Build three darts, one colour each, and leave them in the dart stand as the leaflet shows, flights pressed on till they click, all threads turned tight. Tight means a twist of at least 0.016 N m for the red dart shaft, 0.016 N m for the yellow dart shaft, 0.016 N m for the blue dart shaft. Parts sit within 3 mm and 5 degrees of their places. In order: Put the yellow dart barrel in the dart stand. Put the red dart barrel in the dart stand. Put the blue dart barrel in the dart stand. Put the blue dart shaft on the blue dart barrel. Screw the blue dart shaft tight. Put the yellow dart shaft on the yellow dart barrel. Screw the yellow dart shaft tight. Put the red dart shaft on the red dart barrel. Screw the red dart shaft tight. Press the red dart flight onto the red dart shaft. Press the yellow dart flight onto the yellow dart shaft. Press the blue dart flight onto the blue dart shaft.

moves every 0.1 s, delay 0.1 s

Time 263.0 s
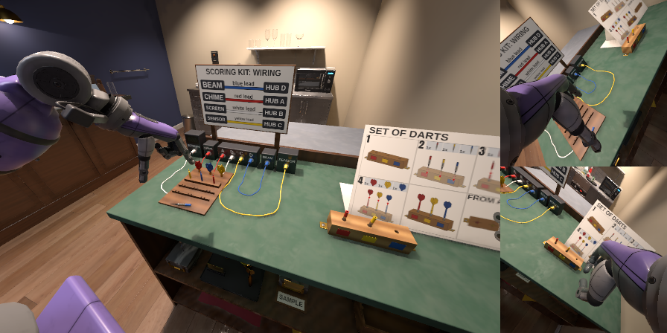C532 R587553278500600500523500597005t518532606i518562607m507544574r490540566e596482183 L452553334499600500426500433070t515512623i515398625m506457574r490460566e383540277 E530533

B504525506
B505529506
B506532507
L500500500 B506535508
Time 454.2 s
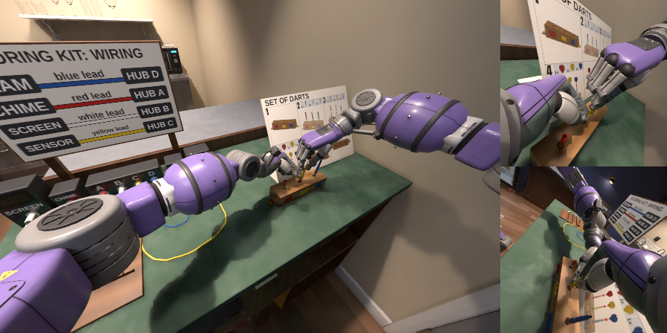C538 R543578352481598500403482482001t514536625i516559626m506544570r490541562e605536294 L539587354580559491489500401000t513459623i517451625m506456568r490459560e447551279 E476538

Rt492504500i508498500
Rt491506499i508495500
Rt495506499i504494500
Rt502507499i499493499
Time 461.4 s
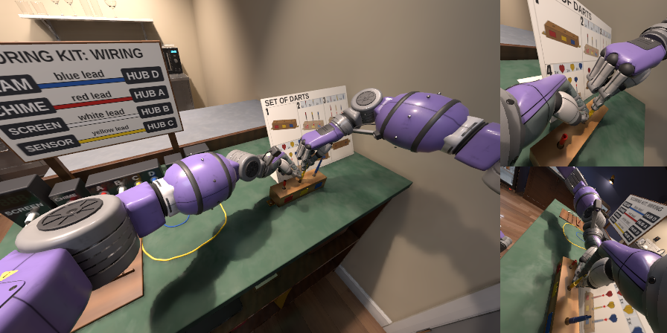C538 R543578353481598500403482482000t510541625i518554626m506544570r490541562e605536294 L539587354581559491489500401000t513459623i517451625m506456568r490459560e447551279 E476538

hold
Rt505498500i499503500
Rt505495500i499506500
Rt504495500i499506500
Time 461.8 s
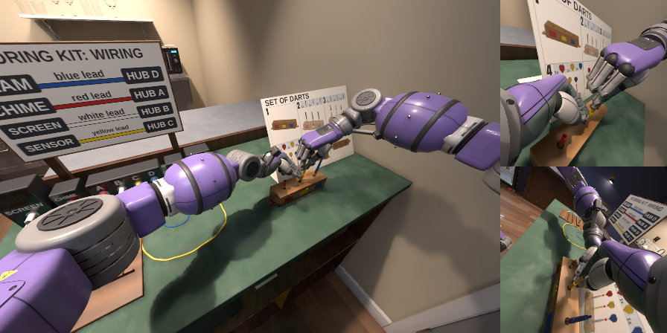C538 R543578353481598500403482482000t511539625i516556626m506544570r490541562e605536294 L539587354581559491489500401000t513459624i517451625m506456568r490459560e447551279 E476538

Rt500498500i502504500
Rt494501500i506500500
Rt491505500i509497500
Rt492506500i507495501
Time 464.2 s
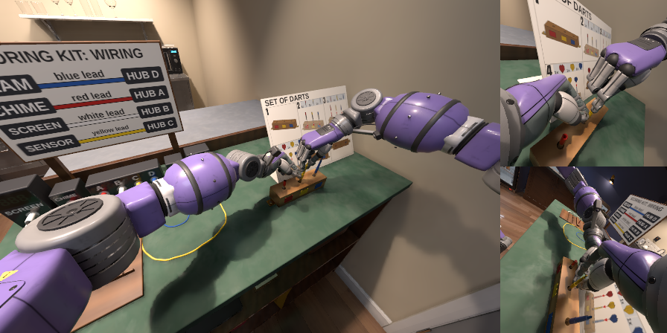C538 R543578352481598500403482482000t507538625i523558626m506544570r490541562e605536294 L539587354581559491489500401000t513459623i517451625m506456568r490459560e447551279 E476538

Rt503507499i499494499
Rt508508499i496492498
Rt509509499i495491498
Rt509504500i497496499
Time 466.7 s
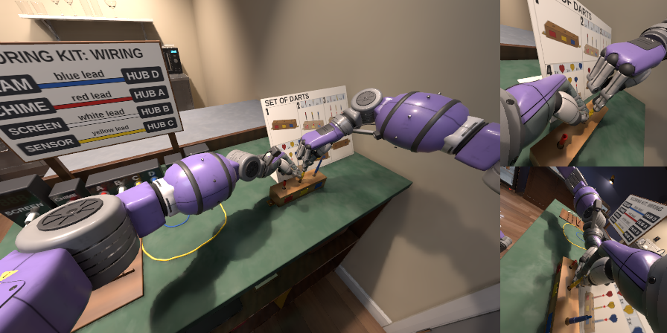C538 R543578352481598500403482482000t508543625i521552626m506545570r490541562e605536294 L539587354581559491489500401000t513458623i517451625m506456568r490459560e447551279 E476538

hold
hold
hold
Rt507506499
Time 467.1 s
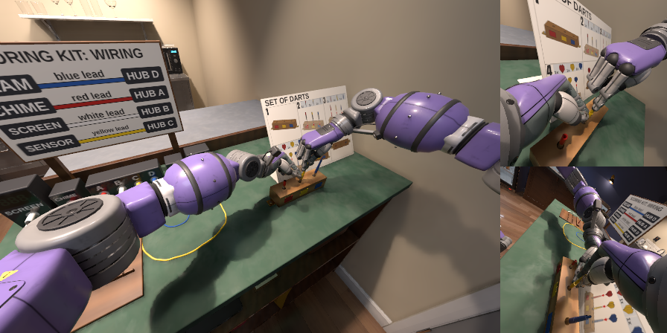C538 R543578353481598500403482482000t509542625i520554626m506545570r490541562e605536294 L539587354581559491489500401000t513458623i517451625m506456568r490459560e447551279 E476538

hold
hold
Rt505508498i500493498
Rt501504499i501497499
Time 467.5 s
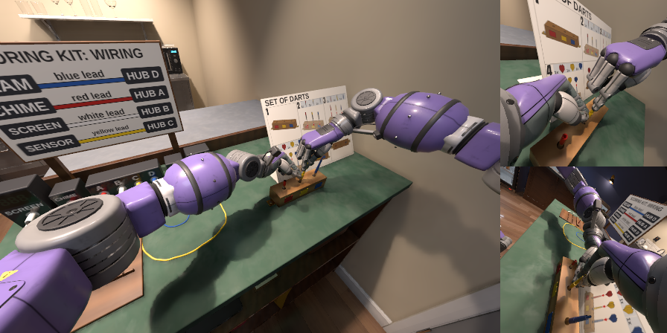C538 R543578353481598500403482482000t509542625i520554626m506544570r490541562e605536294 L539587354581559491489500401000t513459623i517451625m506456568r490459560e447551279 E476538

Rt497500499i504501499
Rt496498500i504503500
Rt499497500i502505500
Rt503496500i498505500
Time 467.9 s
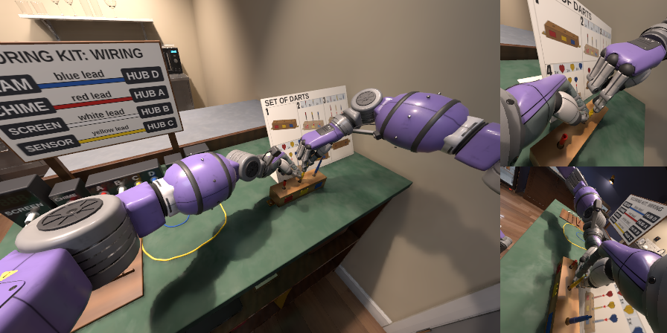C538 R543578352481598500403482482000t506541625i524554626m506544570r490541562e605536294 L539587354581559491489500401000t513458623i517451625m506456568r490459560e447551279 E476538

Rt506496500i494505500
Rt507496500i494503500
Rt501500500i500499500m500500501
Rt503498500i497499500m500500504r500499503
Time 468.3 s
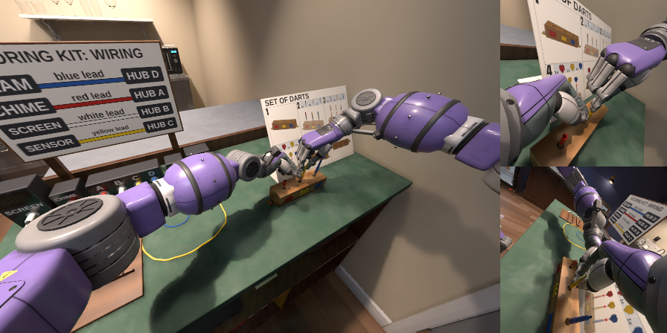C538 R543578352481598500403482482001t511536625i519560626m506544570r490541562e605536294 L539587354581559491489500401000t513458623i517451625m506456568r490459560e447551279 E476538

Rt503498499m500500504r500499504
hold
Rt502505500i499496500
Rt500505500i500493500
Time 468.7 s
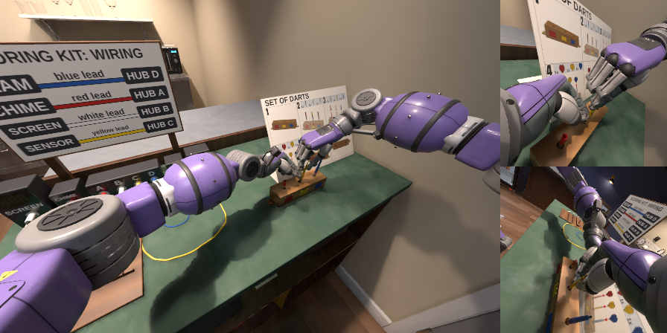C538 R543578352481598500403482482002t514535624i516559626m506544574r490540566e605536294 L539587354581559491489500401000t513458623i517451625m506456568r490459560e447551279 E476538

Rt500505500i500493499
Ri501496498
Rt501508497i501493497m500500498r500500498
Rt501510496i501491496m500500497r500500497
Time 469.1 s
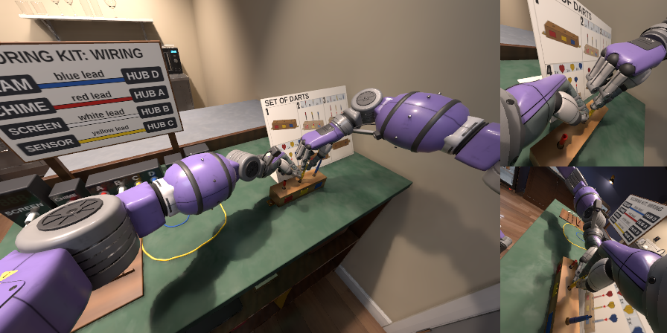C538 R543578352481598500403482482000t515537625i516555626m506544574r490540566e605536294 L539587354581559491489500401000t513458623i517451625m506456568r490459560e447551279 E476538

Rm500500497r500500497
Rt501510497m500500497r500500497
Rm500500497r500500497
Rm500500497r500500497
hold
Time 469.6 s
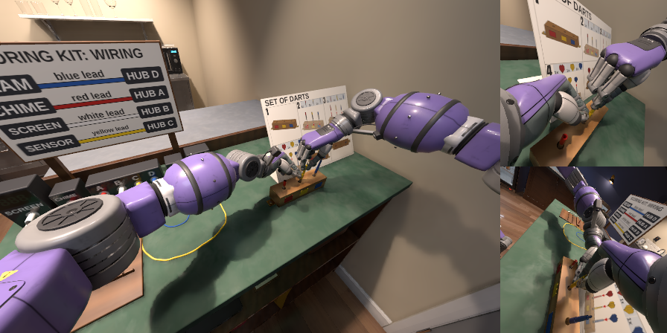C538 R543578352481598500403482482000t515538624i516554625m507544568r490540561e605536294 L539587354581559491489500401000t513458623i517451625m506456568r490459560e447551279 E476538

Rm500500497r500501497
hold
hold
Rt502510497m500500497r500501498
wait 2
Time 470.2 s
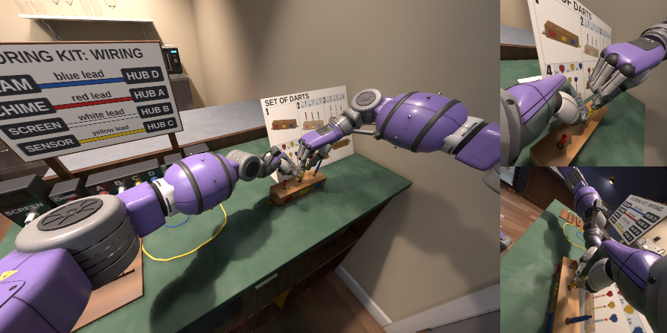C538 R543578352481598500403482482000t515538624i516554625m507544565r490541557e605536294 L539587354581559491489500401000t513458623i517451625m506456568r490459560e447551279 E476538

Rt501505498i501495498m500500502r500499502
Rt499496500i500504500m500500504r500499503
Ri501505500m500500504r500499503
Rt496497500i504503500m500500503r500500503
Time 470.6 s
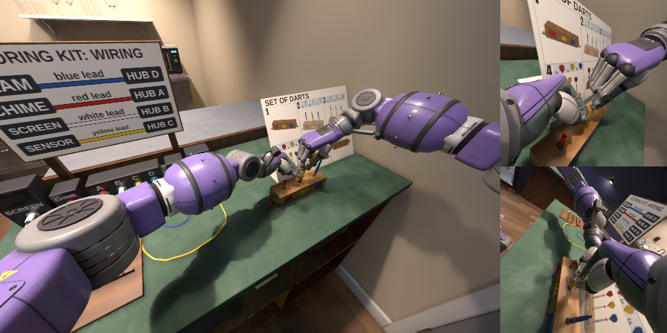C538 R543578352481598500403482482000t514536624i516556625m507544566r490541559e605536294 L539587354581559491489500401000t513458623i517451625m506456568r490459560e447551279 E476538

Rt493501500i507499500m500500502
Rt492504500i508496500m500500502r500500502
Rt495505500i505495500
Rt500506500i500494500m500500502r500500501
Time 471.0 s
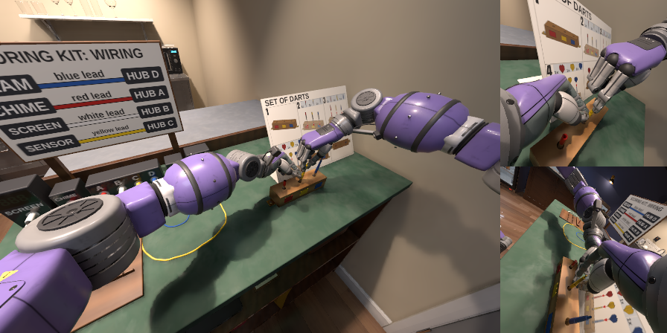C538 R543578352481598500403482482000t507536625i525556625m507544569r490541562e605536294 L539587354581559491489500401000t513458623i517451625m506456568r490459560e447551279 E476538

Rt505508499i496492498r500500501
Rt508509499i495491497
Rt509505499i497495498
Rr500500501
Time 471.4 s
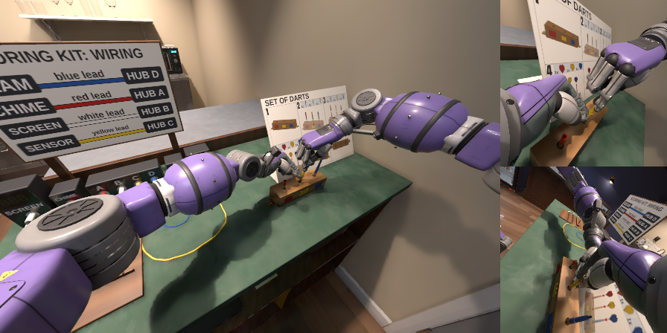C538 R543578352481598500403482482000t508541625i522551625m507544571r490541563e605536294 L539587354581559491489500401000t513458623i517451625m506456568r490459560e447551279 E476538

Ri498495498
Rt508506498m500500501
Rt508507498i498494497
Rt508508497i498493497
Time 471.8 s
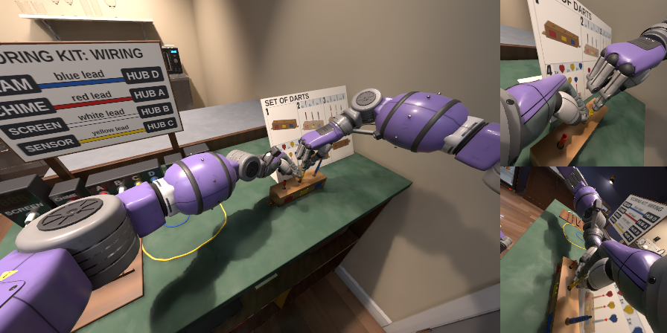C538 R543578352481598500403482482000t510539625i520553626m507544571r490541563e605536294 L539587354581559491489500401000t513458623i517451625m506456568r490459560e447551279 E476538

hold
Rt507509497
hold
Rt503499500i499501500
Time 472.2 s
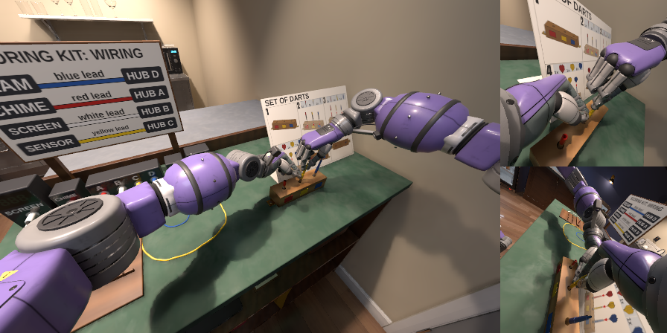C538 R543578353481598500403482482000t513538625i517554625m507544572r490541563e605536294 L539587354581559491489500401000t513458623i517451625m506456568r490459560e447551279 E476538

Rt503496500i499504500
Rt502495500i499505500
Rt499497500i502503500
Rt494500500i506501500
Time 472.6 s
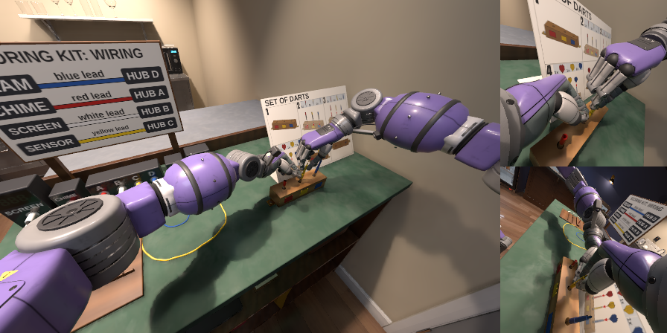C538 R543578352481598500403482482002t515534625i516558625m507544572r490541563e605536294 L539587354581559491489500401000t513458623i517451625m506456568r490459560e447551279 E476538

Rt491504500i508497500
Rt491506500i507495500
Rt497506499i503494499
Rt504508499i498493498
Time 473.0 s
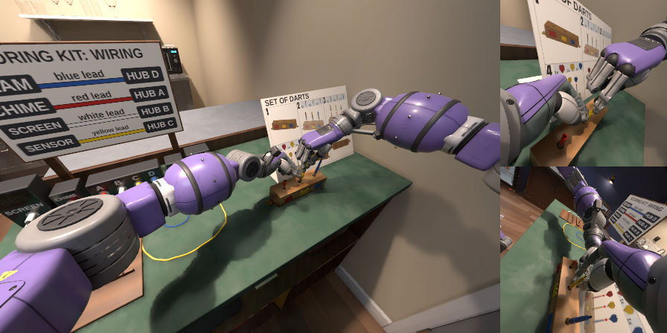C538 R543578352481598500403482482000t505537625i525555626m507544572r490541563e605536294 L539587354581559491489500401000t513458623i517451625m506456568r490459560e447551279 E476538

Rt509509499i496491498
Rt509505500i496494499
hold
Rt508505499
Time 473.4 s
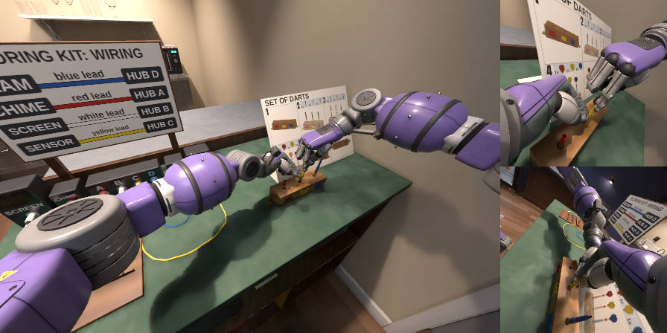C538 R543578352481598500403482482000t509541625i522551626m507544572r490541563e605536294 L539587354581559491489500401000t513458623i517451625m506456568r490459560e447551279 E476538

Ri498495497
Rt508506498i498494497
Rt509507497
Rt508508497i498493497
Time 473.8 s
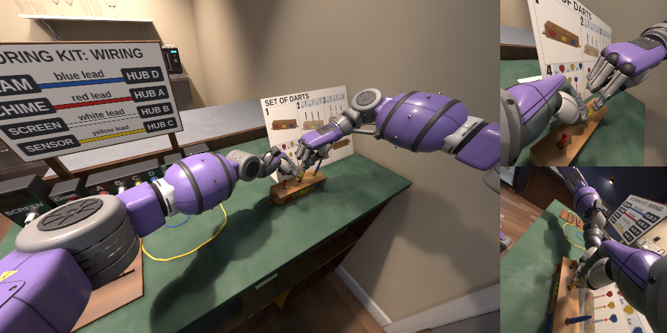C538 R543578352481598500403482482000t510540625i519553625m507544572r490541563e605536294 L539587354581559491489500401000t513458623i517451625m506456568r490459560e447551279 E476538

Rt508509497
Ri499492497
Rt504499500i499501500
Rt503497500i499503500
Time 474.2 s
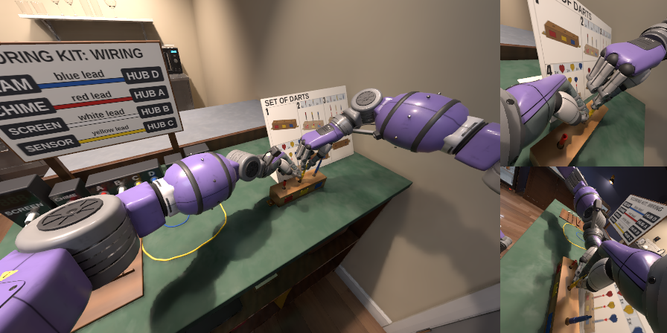C538 R543578353481598500403482482000t513538625i516554626m507544572r490541563e605536294 L539587354581559491489500401000t513458623i517451625m506456568r490459560e447551279 E476538

Rt503495500i500505500
Rt500497500i501504500
Rt495499500i504502500
Rt492502500i507498500
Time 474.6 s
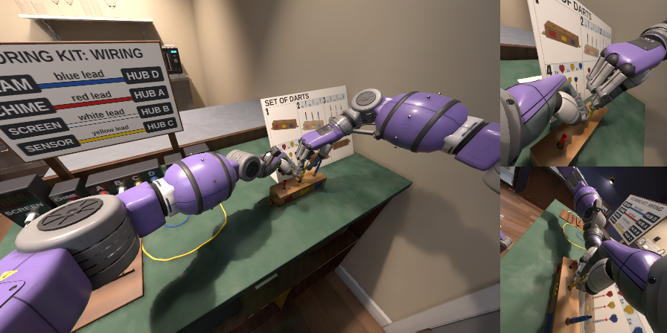C538 R543578352481598500403482482003t514534625i517559626m507544572r490541563e605536294 L539587354581559491489500401000t513458623i517451625m506456568r490459560e447551279 E476538

Rt491505500i508495500
Rt495506500i505495500
Rt501507499i500494499
Rt507509499i496491498
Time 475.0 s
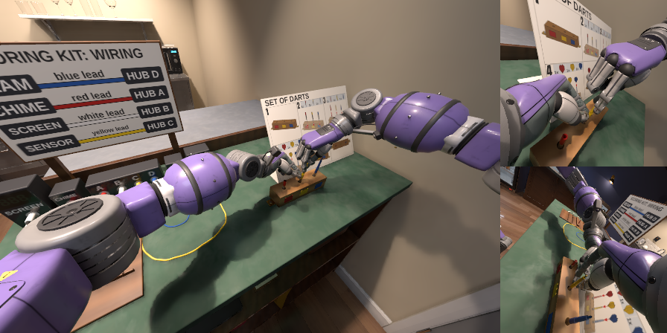C538 R543578352481598500403482482000t505538625i525554626m507544572r490541563e605536294 L539587354581559491489500401000t513458623i517451625m506456568r490459560e447551279 E476538

Rt509509498i495490497
Rt509504499i497495498
hold
Rt509505499i499495498
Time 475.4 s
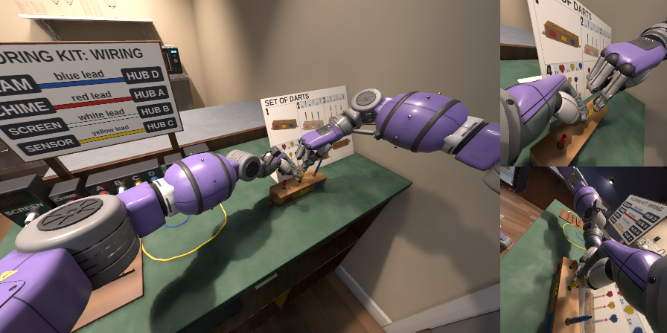C538 R543578352481598500403482482000t509541625i521551625m507544572r490541563e605536294 L539587354581559491489500401000t513458623i517451625m506456568r490459560e447551279 E476538

Rt508506498i498494497
Rt508507498
Ri498493497
Rt508508497
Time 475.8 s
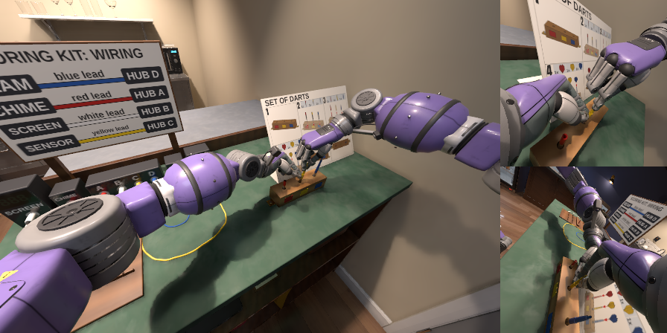C538 R543578352481598500403482482000t510540624i519553625m507544572r490541563e605536294 L539587354581559491489500401000t513458623i517451625m506456568r490459560e447551279 E476538

Ri499492497
hold
Rt504498500i499502500
Rt503495500i499505500
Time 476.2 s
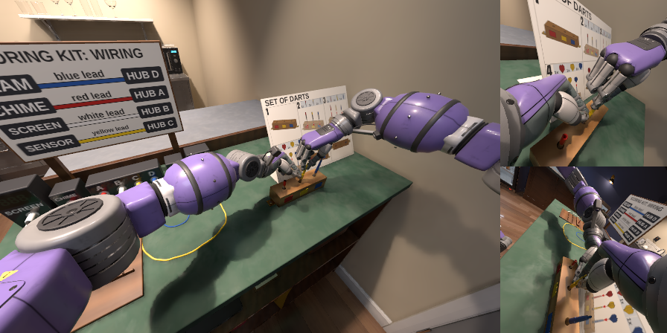C538 R543578353481598500403482482000t513538624i516554625m507544572r490541563e605536294 L539587354581559491489500401000t513458623i517451625m506456568r490459560e447551279 E476538

Ri500505500
Rt498498500i503503500
Rt493501500i506500500
Rt491504500i508496500
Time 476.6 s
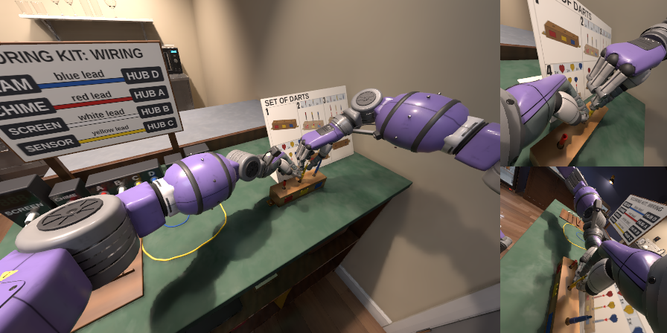C538 R543578352481598500403482482003t513534624i518559625m507544572r490541563e605536294 L539587354581559491489500401000t513458623i517451625m506456568r490459560e447551279 E476538

Rt492505500i506495500
Rt499506500i502494499
Rt505508499i498492498
Rt509509499i496491498
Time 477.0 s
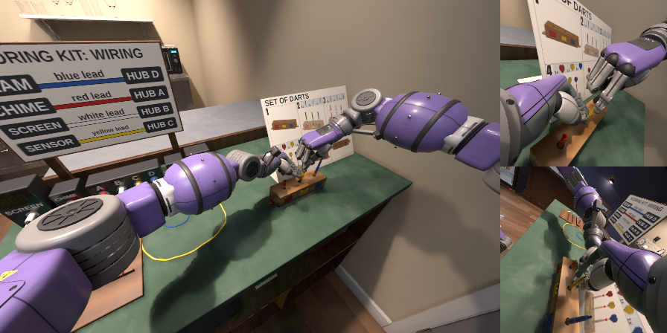C538 R543578352481598500403482482000t506540625i525553625m507544572r490541563e605536294 L539587354581559491489500401000t513458623i517451625m506456568r490459560e447551279 E476538

Rt509505500i496494499
Rt508504499i497496498
Rt508505499
Rt508506498i498495497
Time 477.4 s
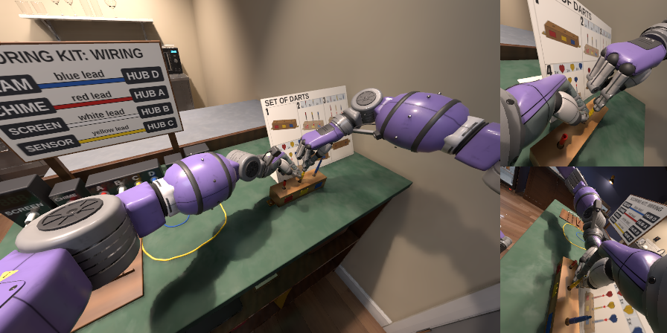C538 R543578352481598500403482482000t509540625i521551625m507544572r490541563e605536294 L539587354581559491489500401000t513458623i517451625m506456568r490459560e447551279 E476538

Rt508507498
Rt508507497i498493497
Rt508508497
Rt508509497i499492497
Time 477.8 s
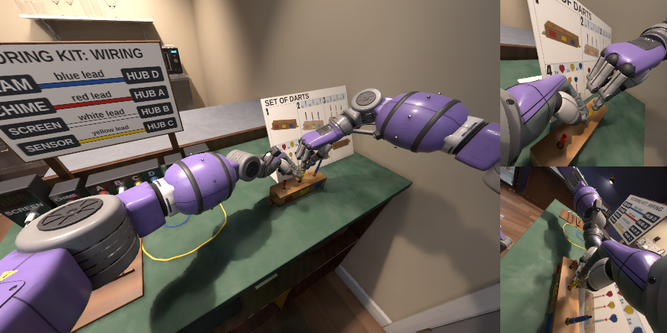C538 R543578352481598500403482482000t511539625i518553625m507544572r490541563e605536294 L539587354581559491489500401000t513458623i517451625m506456568r490459560e447551279 E476538

hold
Rt504499500i499501500
Rt503497500i499504500
Rt502495500i499505500
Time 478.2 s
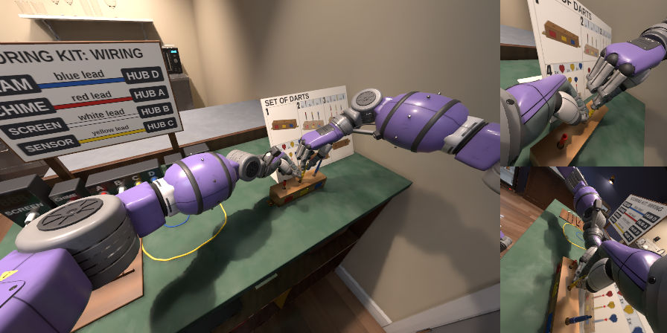C538 R543578353481598500403482482000t514537625i517555626m507544572r490541563e605536294 L539587354581559491489500401000t513458623i517451625m506456568r490459560e447551279 E476538

Rt499497500i501503500
Rt495499500i505501500
Rt492503500i508498500
Rt492505500i508496500
